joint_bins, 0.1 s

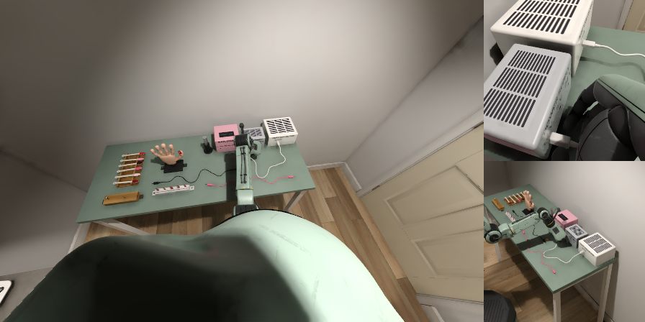R joints -27 21 82 -17 -77 98, 682 270 38, 25 53 -81, 52 -78 -35, 14, tips 23 32 129, 24 77 131, 8 52 81, -13 49 72. Torso joints 646. Base. Head 25 56. Camera 94 31 834, 51 24 -83, 43 -90 0

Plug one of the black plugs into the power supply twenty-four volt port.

129 127 132 129 125 126 26 128 129 128 128 128 128 128 128 129 128 128 129 128 128 128 128 128 128
